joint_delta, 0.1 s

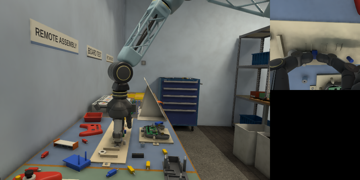R joints 48 61 25 97 -49 34 117, 648 -348 816, -2 -6 -100, -31 -95 6, 6, tips 0 -17 157, 30 122 159, 0 13 160, -30 123 159. Torso joints 615. Camera 775 347 1103, -26 -96 -11, -97 26 3

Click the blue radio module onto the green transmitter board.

R503491502506504502497494t500503499i500492506m500495498r500492507
